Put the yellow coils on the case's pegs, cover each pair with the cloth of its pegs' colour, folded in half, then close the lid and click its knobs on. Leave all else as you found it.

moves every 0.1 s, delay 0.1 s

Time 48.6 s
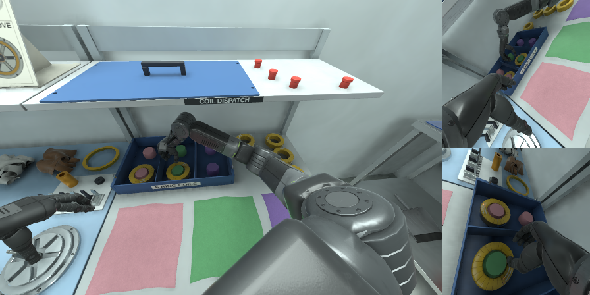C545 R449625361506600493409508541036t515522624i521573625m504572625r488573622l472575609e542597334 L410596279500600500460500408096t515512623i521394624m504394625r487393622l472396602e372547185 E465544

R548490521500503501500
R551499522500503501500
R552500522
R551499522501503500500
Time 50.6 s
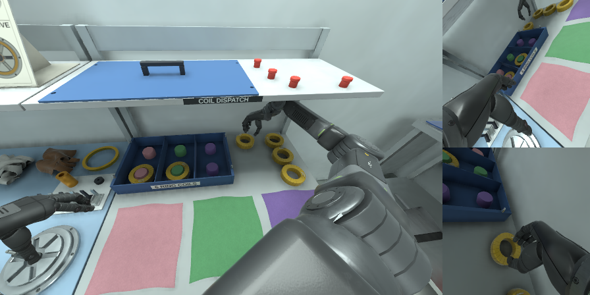C546 R547621404500600498419501558036t515522624i521573625m504573625r488573622l472575609e597576322 L410596279500600500460500408096t515512623i521394624m504394625r487393622l472396602e371547184 E465544

R550500522501503500500
R547506521501503500500
R543514519501503500500
R529524513
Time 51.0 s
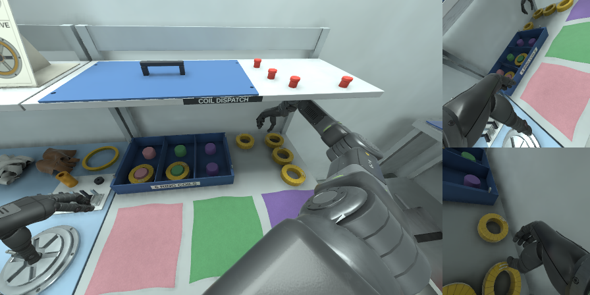C546 R566623412499600500421500561036t515522624i521573625m504573625r488573622l472575609e594577324 L410596279500600500460500408096t515512623i521394624m504394625r487393622l472396602e371547184 E465544

R516530507
R504531502
R501526500
R499519499
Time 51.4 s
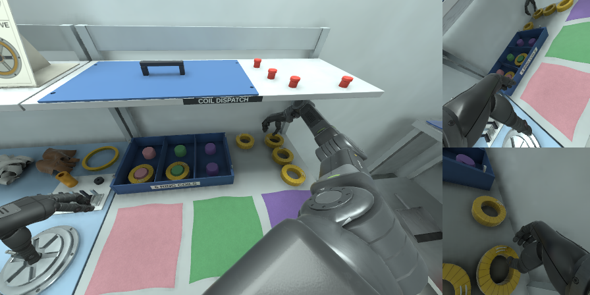C546 R572635415499600500422500562036t515522624i521573625m504573625r488573622l472575609e589581326 L409596279500600500460500408096t515512623i521394624m504394625r487393622l472396602e371547184 E465544

R499514499
R499508499
hold
hold
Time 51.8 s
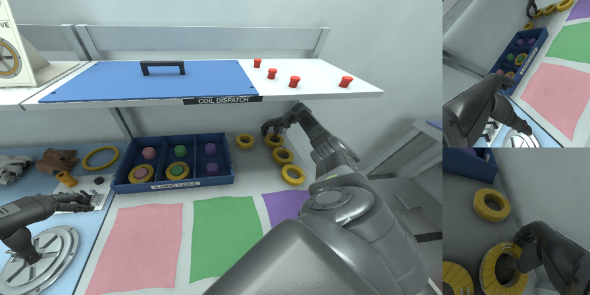C546 R572640415500600500422500562036t515522624i521573625m504573625r488573622l472575609e588583326 L410596279500600500460500408096t515512623i521394624m504394625r487393622l472396602e371547184 E465544

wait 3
R499498499
hold
hold
R499498500
hold
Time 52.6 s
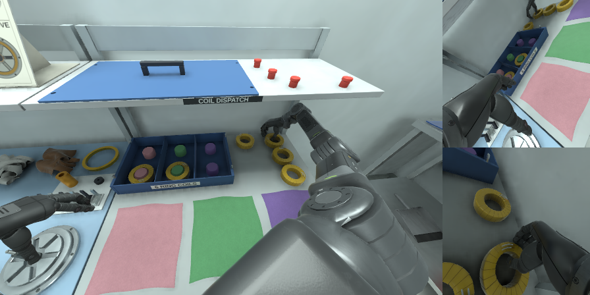C546 R572640415500600500422500562036t515522624i521573625m504573625r488573622l472575609e588583326 L410596279500600500460500408096t515512623i521394624m504394625r487393622l472396602e371547184 E465544

hold
R499499499t500502500i500498500m500498500r500497500l500497500
Rt500508500i500493500m500492500r500491500l500491500
Rt500511500i500489500m500489500r500488500l500488500
Rt500510500i500489500m500490500r500494500l501495500
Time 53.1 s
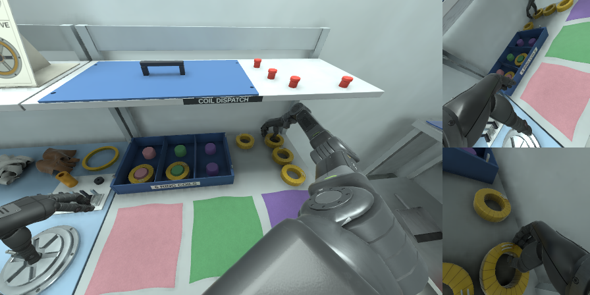C546 R572640415500600500422500562027t515526624i521569625m504568625r488567622l472569609e588583326 L410596279500600500460500408096t515512623i521394624m504394625r487393622l472396602e371547184 E465544

Rt501512497i500494499m500497499r500497500l501497500
Rt503529487i500485494m500494496r500499500
Rt506545473i499476489m501489494
Rt506545472i499474488m501488494l500499500
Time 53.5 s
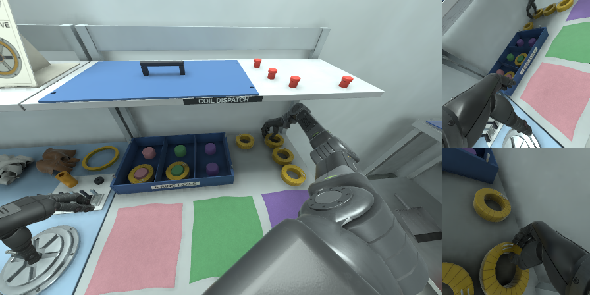C546 R572640415500600500422500562016t516533623i521564625m504563624r488562622l473564609e588583326 L410596279500600500460500408096t515512623i521394624m504394625r487393622l472396602e371547184 E465544

Rt507546471i499470487m501485494r500497500l500497500
Rt507545471i500469486m500483493
Rt507544473i502470487m501484494r500492497
Rt505541476i500472488m501485494r500492497
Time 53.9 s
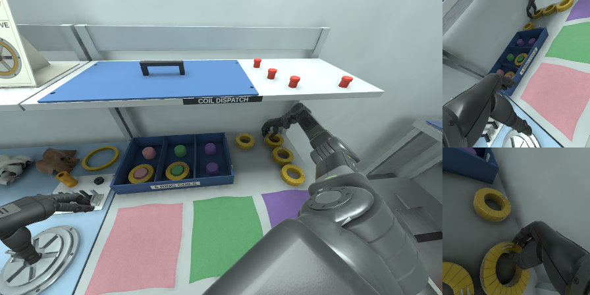C546 R572640415500600500422500562015t516534623i521565625m503564625r488561622l473561609e588583326 L409596279500600500460500408096t515512623i521394624m504394625r487393622l472396602e371547184 E465544

Rt504538479i499474489m501487494
Rt503533483i501477491m500488495r501496498
Rt503531485i502479492m500489496r501497499
Rt503530486m501490496e496506499
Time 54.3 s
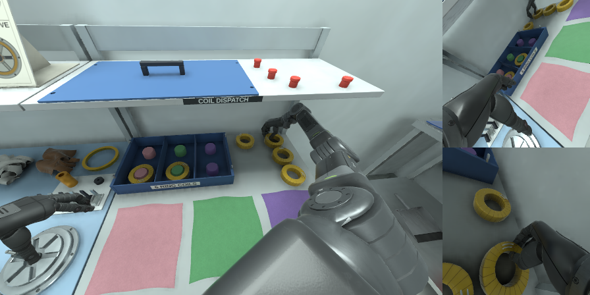C546 R572640415500600500422500562015t516534623i520565625m503563625r487559621l473561609e588583326 L409596279500600500460500408096t515512623i521394624m504394625r487393622l472396602e371547184 E465544

Rt502529487i500480493e492511499
Rt501528487e490513500
Ri499481493e490511500
Rt501528488e490510501
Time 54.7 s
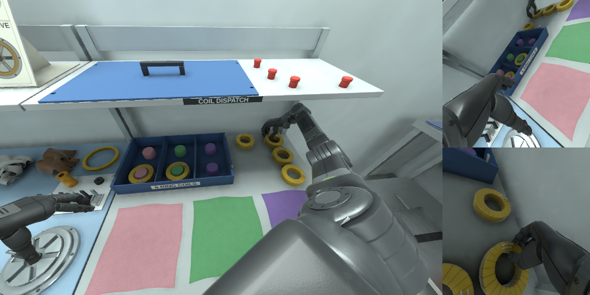C546 R572640415500600500422500562016t516533623i521565625m504563625r487559622l473561609e585588326 L409596279500600500460500408096t515512623i521394624m504394625r487393622l472396602e371547184 E465544

Rt501529487i500480493
hold
hold
R500491499
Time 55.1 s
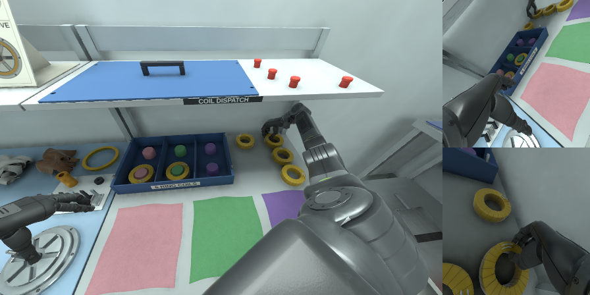C546 R572640415500600500422500562016t516533623i522564625m504563625r488559622l473561609e583589327 L410596279500600500460500408096t515512623i521394624m504394625r487393622l472396602e371547184 E465544

R500483499
R500472499
R499464499
R499454499i498484494m500493497r500499500
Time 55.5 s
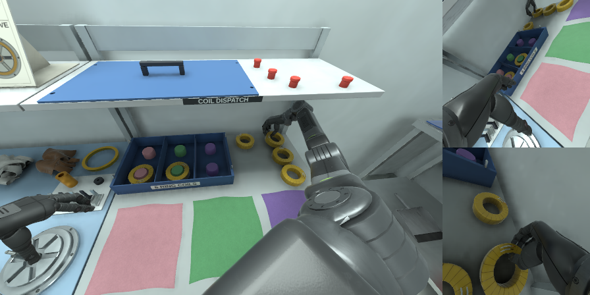C546 R572632415499600500422500562016t516531624i522562625m504562624r488558621l473561609e585587326 L409596279500600500460500408096t515512623i521394624m504394625r487393622l472396602e371547184 E465544

R495448498
R483455496t501530487i498485495m500493498
R468468493499498499500
R457484490498497499500
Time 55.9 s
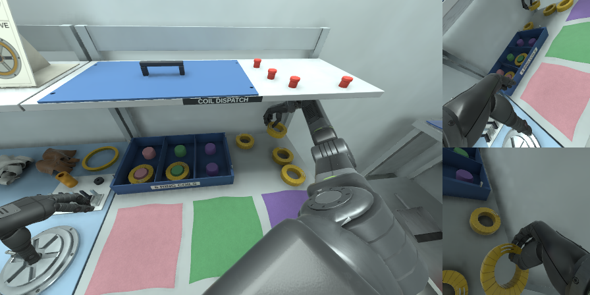C546 R566617414500600500421500562016t515531624i521563625m504562624r487559622l473561609e587584326 L409596279500600500460500408096t515512623i521394624m504394625r487393622l472396602e371547184 E465544

R452492489499497499500
R450497489499497499500
R449498489499497499500t502528488i500486495m500493498r500500499
R450497489499497499500
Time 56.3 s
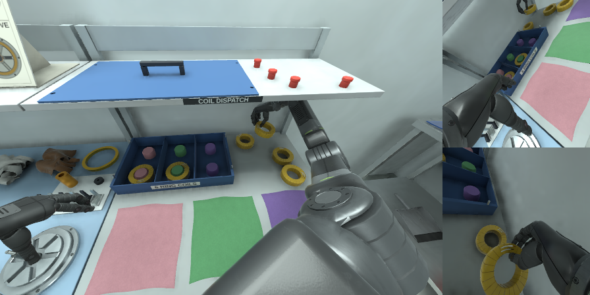C546 R549616410500600499419501559016t515531624i520563625m504562625r487559622l473561609e585587326 L409596279500600500460500408096t515512623i521394624m504394625r487393622l472396602e371547184 E465544

R450496489499497499500m501494498r501499499
R450497489499497499500t502527489r501498499
R450497489499497499500
R450497489499496499500
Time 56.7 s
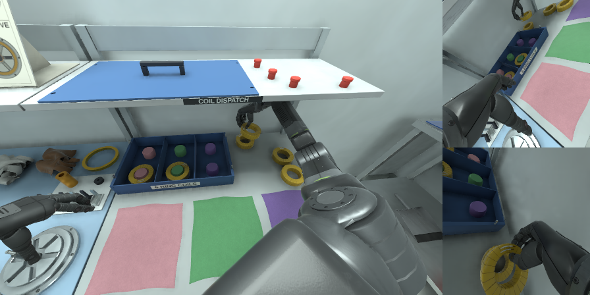C546 R528616406502600498416503555017t515531624i521562625m505562625r488559621l473561609e576592329 L410596279500600500460500408096t515512623i521394624m504394625r487393622l472396602e371547184 E465544

R450496489499496499500
R449496488499497498500
R450497488499497498500t503528488r500499500
R450497488500497499500
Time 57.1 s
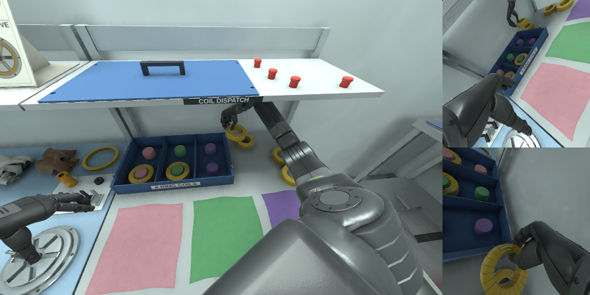C546 R508616403503600497414504551017t515531624i521562625m505562625r488559621l473561609e565593332 L410596279500600500460500408096t515512623i521394624m504394625r487393622l472396602e371547184 E465544

R451497489500497499500
R450496489500497499500
R451496489499497499500t503529487r500498499
R450497488499496499500
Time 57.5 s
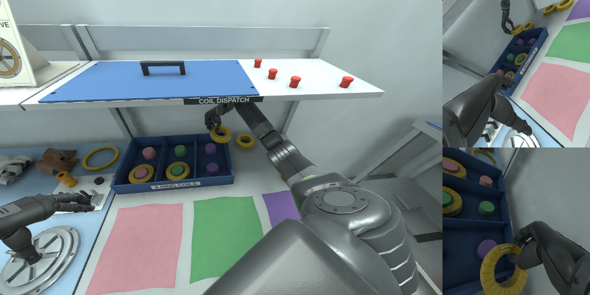C546 R491616399504600497412505548016t515531624i521562625m505562625r488559621l473561609e557594334 L410596279500600500460500408096t515512623i521394624m504394625r487393622l472396602e371547184 E465544

R451497488499496499500
R451497489499497499500
R450497489500497499500
R450497489500497499500
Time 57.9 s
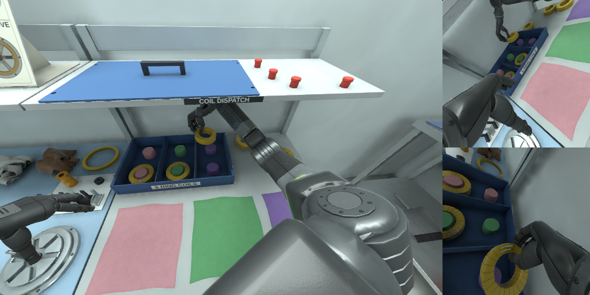C546 R469616395505600495410506543016t515531624i521563625m505562625r488559621l473561609e539593336 L410596279500600500460500408096t515512623i521394624m504394625r487393622l472396602e372547184 E465544

R451497489500497499500
R451497489499497499500t503530487i499485495m500493498r500499500
R453498489499497499500
R459503490500497499500
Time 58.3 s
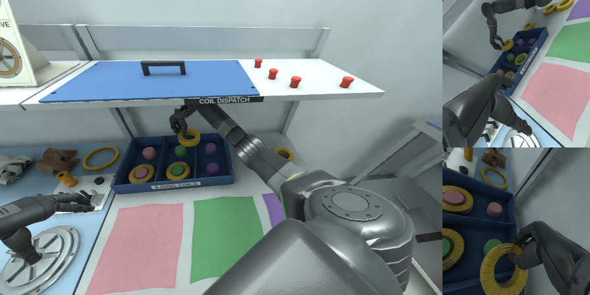C546 R449616391506600495408508539016t515531624i521563625m504563625r488559621l473561609e524588336 L410596279500600500460500408096t515512623i521394624m504394625r487393622l472396602e372547184 E465544

R469509492500498499500
R481515495
R492517498
R499516499
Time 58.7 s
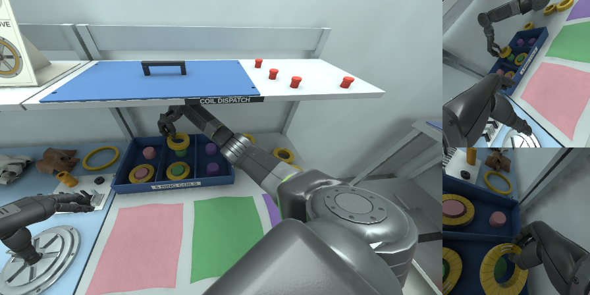C546 R440622390507600495408508537016t515531624i521563625m504563625r488559621l473561609e517588334 L410596279500600500460500408096t515512623i521394624m504394625r487393622l472396602e372547184 E465544

R501512499t503529488i499486495
R502505499
hold
hold
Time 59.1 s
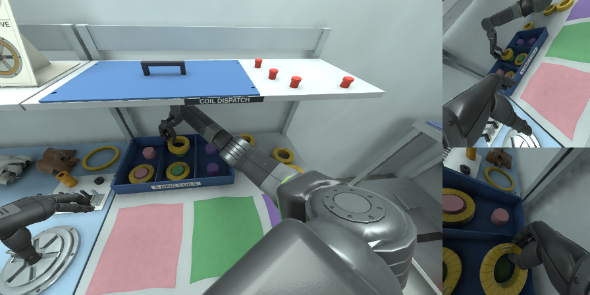C546 R440627389506600495408508537016t515531624i521563625m504562625r488559621l473561609e516589333 L410596279500600500460500408096t515512623i521394624m504394625r487393622l472396602e372547184 E465544

hold
R501497500
hold
hold
R501498499500500498500
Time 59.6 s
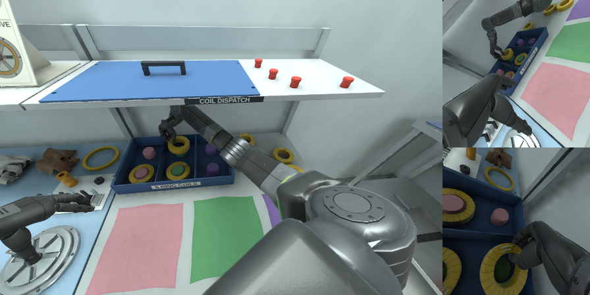C546 R440627390506600495408508537016t515531624i521563625m504562625r488559621l473561609e516589333 L410596279500600500460500408096t515512623i521394624m504394625r487393622l472396602e372547184 E465544

R501500498500501498500
R501503498501502497500
R501505498501503497500
R501507499
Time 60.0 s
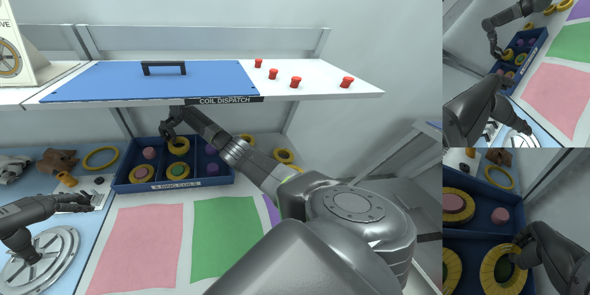C546 R440628389509600496408510539016t515531624i521563625m504562625r488559621l473561609e516590333 L410596279500600500460500408096t515512623i521394624m504394625r487393622l472396602e372547184 E465544

R501507499
R501506499
R501503499
R501502499
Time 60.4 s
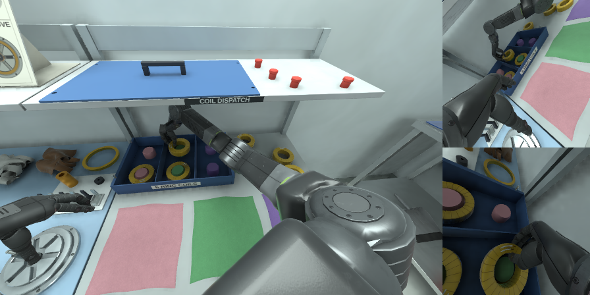C546 R440632389510599496409511540016t515531624i521563625m504562625r488559621l473561609e516591332 L410596279500600500460500408096t515512623i521394624m504394625r487393622l472396602e372547184 E465544

hold
R500499499
hold
hold
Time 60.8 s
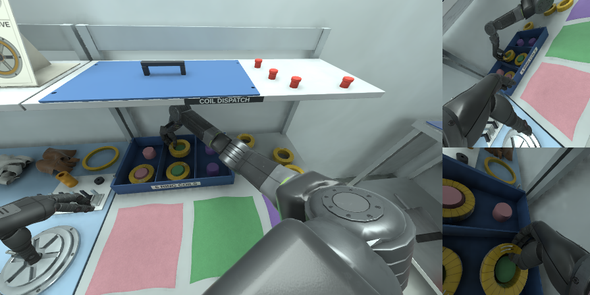C546 R440633389510599496409511540016t515531624i521563625m504562625r488559621l473561609e516591332 L410596279500600500460500408096t515512623i521394624m504394625r487393622l472396602e372547184 E465544

R500496500
hold
hold
R500498499500500500500t502515495i500493498m500497499
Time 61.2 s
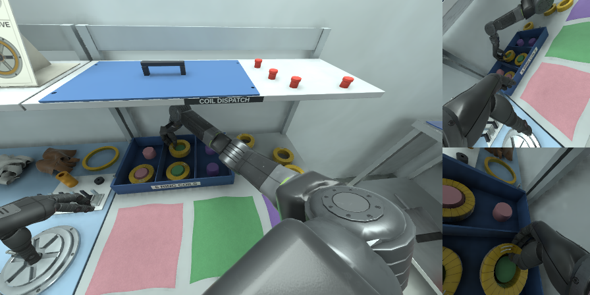C546 R440633389510599496409511540016t515531624i521563625m504562625r488559621l473561609e516591332 L410596279500600500460500408096t515512623i521394624m504394625r487393622l472396602e372547184 E465544

Rt500501500i500500501m500500501r500501500
Rt500499500i500501500m500501500l500501500
R501497500500500500500t500499500i500502500m500502500r500502500l500502500
Rt500495500i500505500m500504500r500507500l500507500
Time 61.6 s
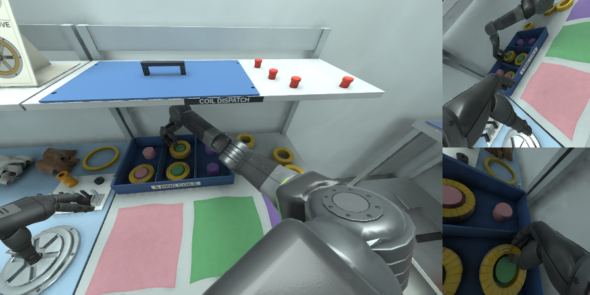C546 R440633389509599496409510540017t515531624i521563625m504563625r488559621l473561609e515591332 L410596279500600500460500408096t515512623i521394624m504394625r487393622l472396602e372547184 E465544

Rt500494500i500506500m500504500r500508500l500509500
Ri500506500m500503500
Ri500507501l499505500
Ri500507501l498504500
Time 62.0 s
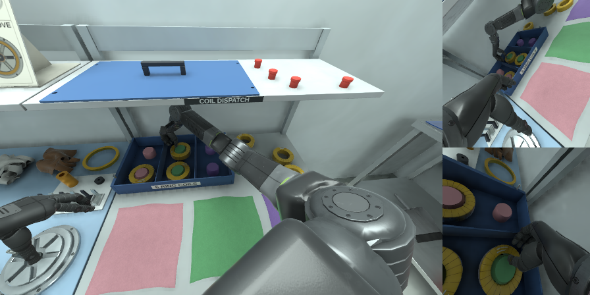C545 R440633389509599496409510540027t515525624i521566624m504567625r488567621l474568609e515591333 L410596279500600500460500408096t515512623i521394624m504394625r487393622l472396602e372547185 E465544

hold
Ri500506500
Ri500506500l497504500
Ri501507501
R500498501t500497500i501511501m500504500r500504500l497508500
R501490500i501513501l496508501
R505480499t500498500i501513501l496508501
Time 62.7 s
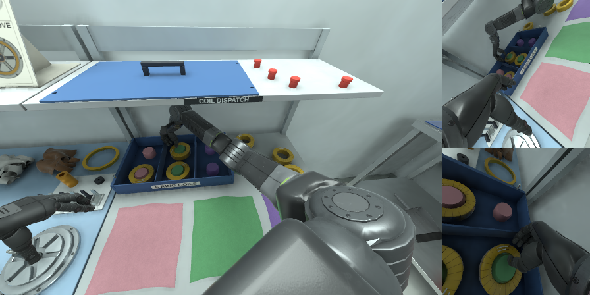C545 R441632389510599496409510540033t515522624i521571625m504570625r488571621l475573609e516591333 L410596279500600500460500408096t515512623i521394624m504394625r487393622l472396602e371547185 E465544

R516471498i501511500l495506500
R530469497500501500500i500501500l499500500
R544479496500502501500i500493500l501497500
R552490497500502501500i499491500l502496500
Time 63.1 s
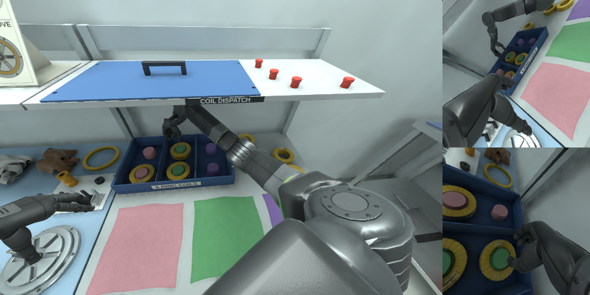C546 R450621388509600497409509541038t515522624i521578625m504571625r488572621l471577609e526593334 L410596279500600500460500408096t515512623i521394624m504394625r487393622l472396602e372547184 E465544

R557499499500502501500
R556500499500502501500i500497500
R555500499
R554499498500502501500
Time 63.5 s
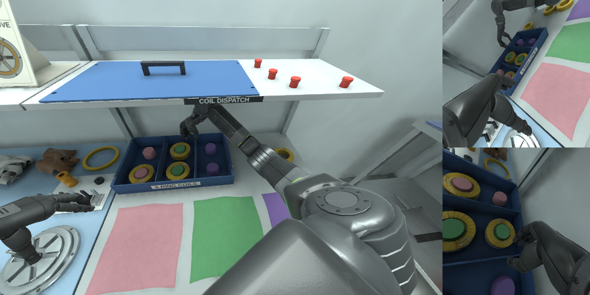C546 R471621387507600497410508544035t515522624i521572625m504571625r488572621l472574609e545599333 L410596279500600500460500408096t515512623i521394624m504394625r487393622l472396602e372547184 E465544

R555499498
R555500498500502501500
R555499499500502501500
R555499499500502501500
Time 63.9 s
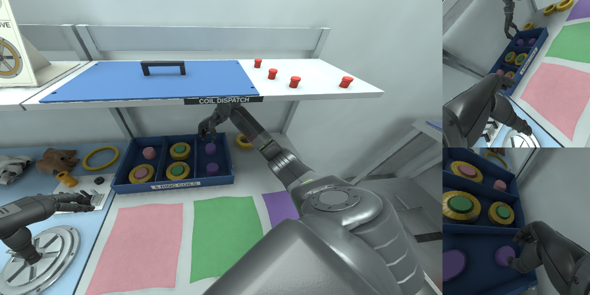C546 R492621387505600498411506546035t515522624i521572626m504571625r488572621l472574609e563601329 L410596279500600500460500408096t515512623i521394624m504394625r487393622l472396602e371547185 E465544

R554499499500502500500
R554499498500502500500
R554499498500502501500
R554499498500502501500
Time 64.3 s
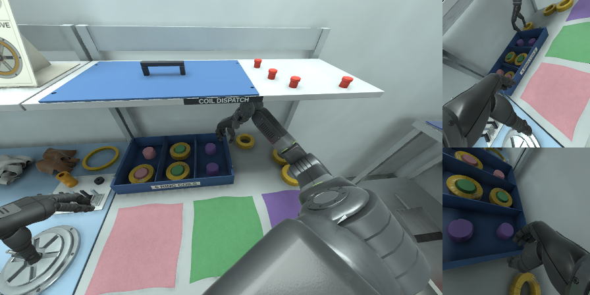C546 R511621386505600498413505548035t515522624i521572626m504571625r488572621l472574609e575600324 L410596279500600500460500408096t515512623i521394624m504394625r487393622l472396602e371547185 E465544

R553500499500502501500e534494479
R553500499501502501500e531494478
R553500499501502501500e528495478
R554499499500502500500e526495479
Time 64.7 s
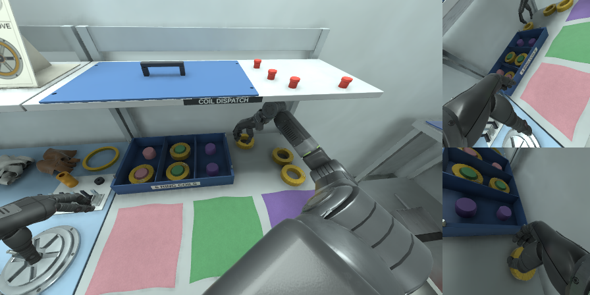C545 R532622386502600499414502551035t515522624i521572626m504571625r488572621l472574609e589597316 L409596279500600500460500408096t515512623i521394624m504394625r487393622l472396602e371547185 E465544

R554499498500502500500
R553499499500502500500
R552499499500502501500
R552501499500502501500
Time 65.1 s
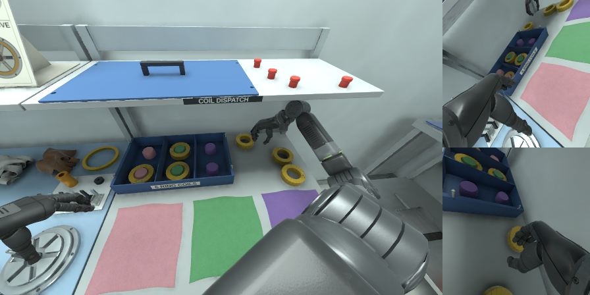C546 R556621385501600499415501553035t515522624i521572626m504571625r488572621l472574609e600596306 L410596279500600500460500408096t515512623i521394624m504394625r487393622l472396602e371547185 E465544

R550508498500502500500
R546516498500502500500
R530525499
R516530500
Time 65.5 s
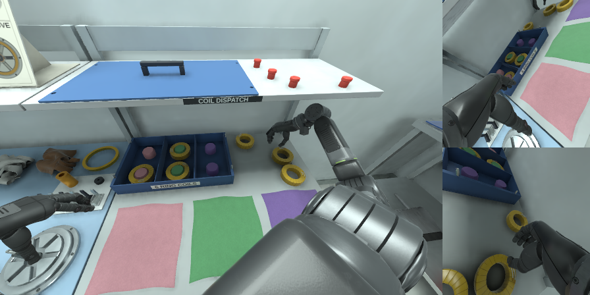C545 R572625385499600500417500555035t515522624i521572626m504571625r488572621l472574609e602597301 L409596279500600500460500408096t515512623i521394624m504394625r487393622l472396602e371547185 E465544

R504530500
R500526500
R499520500
R499514500
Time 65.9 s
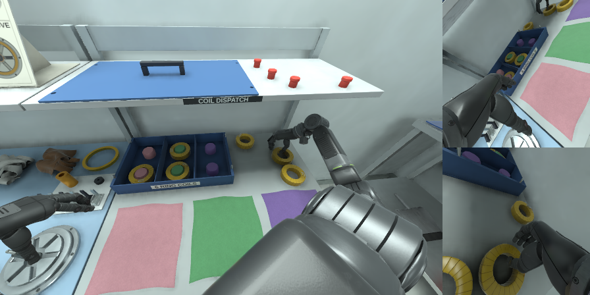C546 R575638385500600499417500555035t515522624i521572626m504571625r488572621l472574609e600601299 L410596279500600500460500408096t515512623i521394624m504394625r487393622l472396602e371547185 E465544

hold
R499502500
R499499500
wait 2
Rt500505500i500494500m500494500r500495500l500494500
Rt500511500i500488500m500489500r500489500l500489500
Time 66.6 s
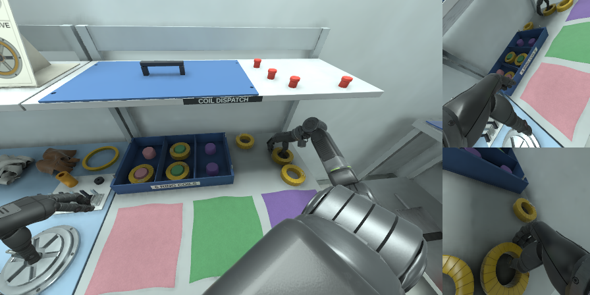C545 R575640385500600499417500555034t515522624i521571626m504571625r488572621l472574609e600601298 L410596279500600500460500408096t515512623i521394624m504394625r487393622l472396602e371547185 E465544

Rt500512500i500488500m500489500r500489500l500488500
Rt500504500i500494500m500495500r500495500l500495500
Rm500498499r500496500l500496500
Rt502519493i499487495m500494497r500495500l500496500
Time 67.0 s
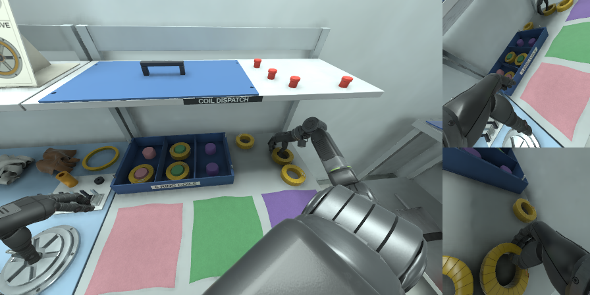C546 R575640385500600499417500555019t515529625i522563626m504563626r487561622l472563609e600601298 L410596279500600500460500408096t515512623i521394624m504394625r487393622l472396602e371547185 E465544

Rt505537483i498478491m500489495
Rt506543476i498474488m500486493r501494498l500497500
Rt506541478m501487494r501493497
Rm501486494r501493497l500498500
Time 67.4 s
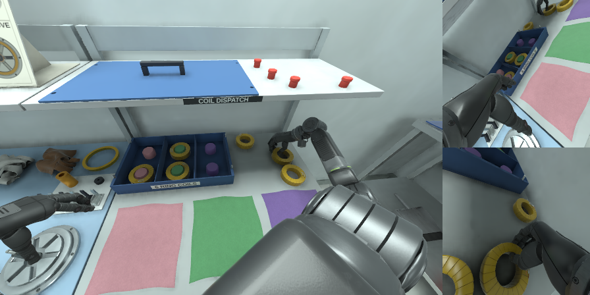C546 R575640385500600499417500555014t515533624i523562626m504562625r488558622l472558609e600601298 L410596279500600500460500408096t515512623i521394624m504394625r487393622l472396602e371547185 E465544

Rt505538480i497475489
Rt504535483i496478490m500488495r500495498
Rt504531486i498480492m501489496
Rt505528488i502481493m501490496r501496499
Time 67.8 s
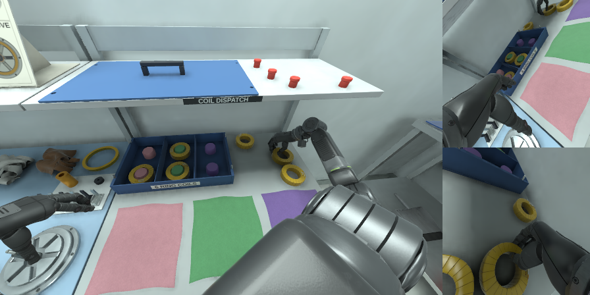C546 R575640385500600499417500555015t514532624i519562626m503562625r487557621l472557609e600601299 L410596279500600500460500408096t515512623i521394624m504394625r487393622l472396602e371547185 E465544

Rt504526490i501482494m501491497r501497499
R499495499t503523491i500484494m501492497
R499489499t502522492i499484495
R499480500t502521493i499485495m501493497
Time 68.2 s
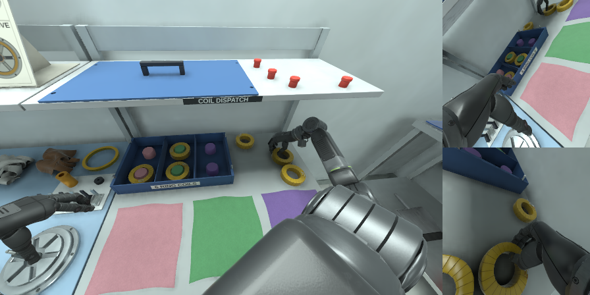C546 R575639384500600499417500555016t516532624i522562626m504562626r488557621l472557609e600601298 L409596279500600500460500408096t515512623i521394624m504394625r487393622l472396602e371547184 E465544

R499470500r500498499
R498462500t501522492i499487495m500495498
R499452500t501522492i499489496m500496499
R493454500500500499500t501512496i499493498m500495499r500502500l500503500
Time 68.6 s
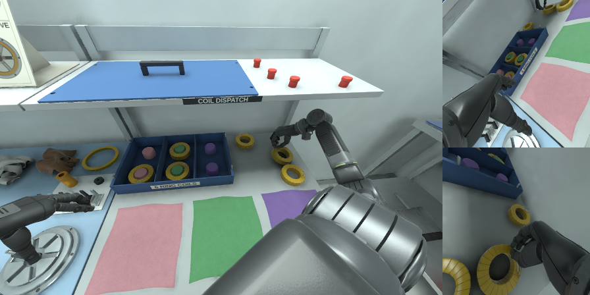C546 R575625385500600500417500555000t516545620i521554623m505557624r488555621l472557609e602597300 L409596279500600500460500408096t515512623i521394624m504394625r487393622l472396602e371547185 E465544

R482463502t501506498l500505500
R469476503499499499500t500490505i500505502m499503502r500504501l500504500
R459488504499498499500t500490504
R453496504499497499500t500491503i500504501
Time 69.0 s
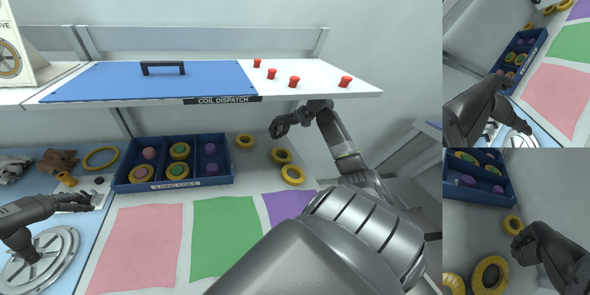C545 R564614386501600499416501554004t515539624i521557625m504558625r488559621l473561609e602592306 L409596279500600500460500408096t515512623i521394624m504394625r487393622l472396602e371547185 E465544

R458500503m500501500
R475499502500499500500
hold
hold
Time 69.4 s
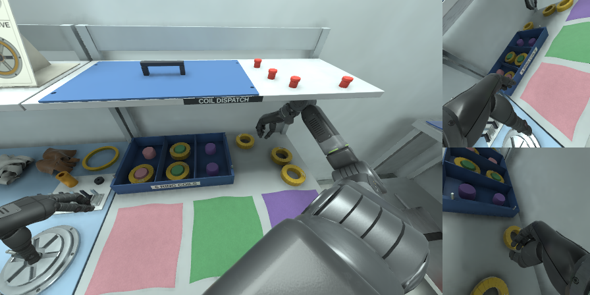C546 R554614387502600499415502553009t515535624i521558625m504559625r488559621l473561609e601591309 L410596279500600500460500408096t515512623i521394624m504394625r487393622l472396602e371547185 E465544

R501500499500500500500i500501500m500501500l500501500
R505503499t500494500i500506500m500506500r500506500l500506500
R512507499500501500500t500488500i500512500m500512500r500512500l500510500
R520513498t500487500i500512500m500512500r500512500l500511500
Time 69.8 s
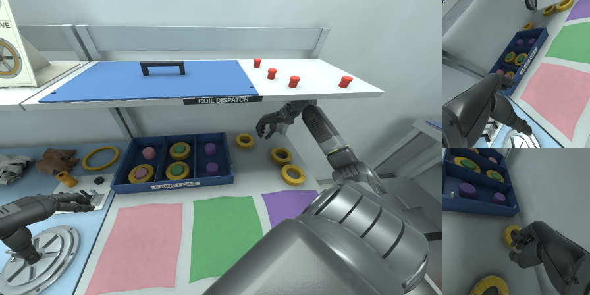C546 R556616387502600499415502553019t515530624i521564625m504564625r488565621l473567609e601592308 L410596279500600500460500408096t515512623i521394624m504394625r487393622l472396602e371547185 E465544

R527516497501501501500l500508500
R530519496501501501500t500496500
R530520496501502501500
R525524497
